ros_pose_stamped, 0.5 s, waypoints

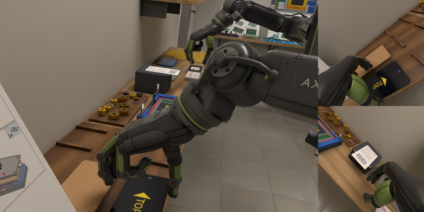R 382 -365 113, -1 0 -100, 97 25 -1, 30, tips 15 24 125, 24 69 126, 6 69 126, -10 40 66, -21 39 59. L 407 341 54, 3 0 -100, -100 1 -3, 84, tips 15 3 124, 24 -96 125, 7 -96 125, -10 -40 65, -21 -39 59. Base. Camera 330 717 327, 15 -92 -35, -98 -20 10
right_pose: {position: {x: 0.3821, y: -0.3645, z: 0.1127}, orientation: {x: -0.613, y: -0.790, z: 0.001, w: 0.003}}
right_gripper: {position: 0.0301}
right_thumb: {thumb_x: 0.0148, thumb_y: 0.0243, thumb_z: 0.1247}
right_index: {index_x: 0.0237, index_y: 0.0693, index_z: 0.1260}
right_middle: {middle_x: 0.0064, middle_y: 0.0694, middle_z: 0.1258}
right_ring: {ring_x: -0.0099, ring_y: 0.0402, ring_z: 0.0659}
right_little: {little_x: -0.0213, little_y: 0.0388, little_z: 0.0595}
left_pose: {position: {x: 0.4074, y: 0.3411, z: 0.0542}, orientation: {x: -0.703, y: 0.711, z: -0.011, w: 0.010}}
left_gripper: {position: 0.0843}
left_thumb: {thumb_x: 0.0150, thumb_y: 0.0030, thumb_z: 0.1242}
left_index: {index_x: 0.0237, index_y: -0.0963, index_z: 0.1253}
left_middle: {middle_x: 0.0068, middle_y: -0.0963, middle_z: 0.1250}
left_ring: {ring_x: -0.0099, ring_y: -0.0401, ring_z: 0.0655}
left_little: {little_x: -0.0214, little_y: -0.0390, little_z: 0.0590}
base: {forward: 0.0000, left: 0.0000, turn_left: 0.000}

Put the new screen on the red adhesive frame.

right_pose: {position: {x: 0.3819, y: -0.3644, z: 0.1128}, orientation: {x: -0.613, y: -0.790, z: 0.001, w: 0.004}}
right_thumb: {thumb_x: 0.0150, thumb_y: 0.0237, thumb_z: 0.1246}
right_middle: {middle_x: 0.0065, middle_y: 0.0701, middle_z: 0.1258}
right_ring: {ring_x: -0.0101, ring_y: 0.0401, ring_z: 0.0654}
right_little: {little_x: -0.0210, little_y: 0.0388, little_z: 0.0594}
left_pose: {position: {x: 0.4036, y: 0.3385, z: 0.0186}, orientation: {x: -0.703, y: 0.711, z: -0.011, w: 0.011}}
left_gripper: {position: 0.0842}
left_thumb: {thumb_x: 0.0151, thumb_y: 0.0031, thumb_z: 0.1241}
left_index: {index_x: 0.0236, index_y: -0.0970, index_z: 0.1250}
left_middle: {middle_x: 0.0068, middle_y: -0.0965, middle_z: 0.1250}
left_ring: {ring_x: -0.0099, ring_y: -0.0401, ring_z: 0.0656}
left_little: {little_x: -0.0212, little_y: -0.0389, little_z: 0.0591}
base: {forward: 0.0001, left: 0.0000, turn_left: 0.000}
